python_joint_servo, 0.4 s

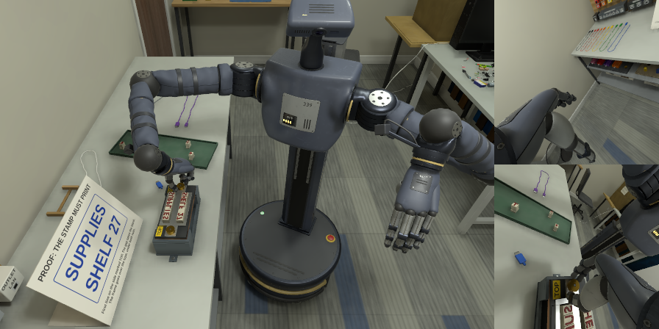R joints 98 52 -106 95 121 -104 -131, 425 -286 923, 2 0 -100, -99 11 -2, 26, tips 15 26 124, 23 67 126, 6 67 125, -9 39 62, -21 39 57. L joints 72 72 -35 120 78 -98 40, 461 339 1114, 0 0 -100, -100 0 0, 96, tips 15 12 123, 21 -106 124, 4 -106 125, -12 -107 122, -28 -104 102. Torso joints 646. Base. Camera 998 241 1690, -66 -32 -67, -44 90 0
right.servo_j([1.714, 0.911, -1.848, 1.662, 2.119, -1.816, -2.279])
right.gripper.move(0.026)
right.move_thumb(0.015, 0.026, 0.124)
right.move_index(0.023, 0.067, 0.126)
right.move_middle(0.006, 0.067, 0.125)
right.move_ring(-0.009, 0.039, 0.062)
right.move_little(-0.021, 0.039, 0.057)
left.servo_j([1.262, 1.259, -0.618, 2.100, 1.361, -1.716, 0.696])
left.gripper.move(0.096)
left.move_thumb(0.015, 0.012, 0.123)
left.move_index(0.021, -0.106, 0.124)
left.move_middle(0.004, -0.106, 0.125)
left.move_ring(-0.012, -0.107, 0.122)
left.move_little(-0.028, -0.104, 0.102)
torso.move(0.646)
base.move(0.000, 0.000, 0.000)

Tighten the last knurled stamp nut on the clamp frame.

right.servo_j([1.714, 0.908, -1.848, 1.664, 2.118, -1.817, -2.282])
right.gripper.move(0.017)
right.move_thumb(0.015, 0.031, 0.124)
right.move_index(0.023, 0.061, 0.126)
right.move_middle(0.006, 0.063, 0.125)
right.move_ring(-0.009, 0.040, 0.066)
right.move_little(-0.021, 0.039, 0.059)
